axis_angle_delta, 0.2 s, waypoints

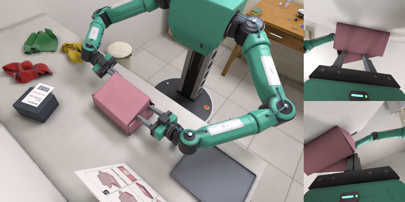R 592 -99 95, 1 99 -13, -95 5 30, 2. L 659 116 88, -6 -99 -16, 100 -6 0, 56. Base. Camera 1008 376 737, -51 -34 -79, -63 78 6

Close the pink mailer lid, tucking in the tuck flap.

right position: -0.1 -0.1 -0.4; rotation: 0.50 0.56 -0.66 0.3; gripper: 0.0
left position: 0.0 -0.1 -0.4; rotation: 0.99 0.13 0.00 1.3
base: 0.0 0.0 0.0
